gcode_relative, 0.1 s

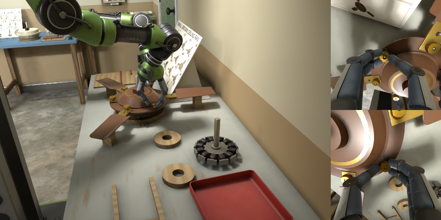R 475 -64 85, 6 -2 -100, 95 -29 6, 17, tips 0 -21 145, 12 13 146, -12 12 146. L 486 106 88, -1 7 -100, 13 -99 -7, 11, tips 0 14 144, 12 -15 146, -12 -14 146. Base. Camera 312 -995 526, 19 87 -45, 97 -23 -4

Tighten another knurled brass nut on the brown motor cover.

T1 G91 G1 X0.7 Y0.2 Z-0.3 A-0.2 B-0.2 C-13.1 S0.0
T1 M100 (thumb) 0.0 7.8 -3.4
T1 M100 (index) 0.0 -6.2 -2.0
T1 M100 (middle) 0.0 -6.0 -3.3
T2 G91 G1 X-0.7 Y-0.1 Z-0.3 A0.1 B-0.1 C-12.5 S0.2
